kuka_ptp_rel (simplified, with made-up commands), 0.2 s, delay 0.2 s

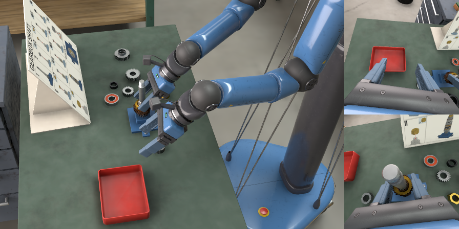R joints -36 15 72 -26 -52 -139, 588 61 87, 67 6 -74, 8 -100 0, 47. L joints 17 8 99 19 -69 152, 614 309 188, 66 -11 -74, -17 -99 0, 74. Torso joints 845. Base. Camera 740 1128 1155, -16 -67 -72, -98 21 3

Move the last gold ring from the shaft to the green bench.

R: PTP_REL {A1 -0.11, A2 -0.64, A3 4.45, A4 1.11, A5 -3.46, A6 -1.89}
R: GRIP(36.5)
L: PTP_REL {A1 -0.02, A2 -0.09, A3 0.17, A4 -0.02, A5 -0.04, A6 0.03}
